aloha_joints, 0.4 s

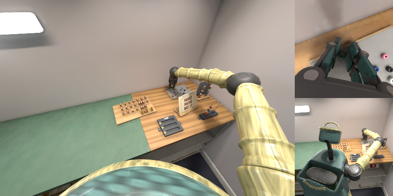R joints 97 20 62 64 86 56 -121, 1038 -133 41, 40 -8 -91, -19 -98 0, 24. Torso joints 666. Base. Camera 132 11 670, 73 10 -68, 14 -99 0
[1.686, 0.356, 1.085, 1.111, 1.496, 0.980, -2.105, 0.22, 0.666, 0.000, 0.000, 0.000]

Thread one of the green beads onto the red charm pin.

[1.686, 0.355, 1.085, 1.111, 1.496, 0.980, -2.104, 0.11, 0.666, 0.000, 0.000, 0.000]
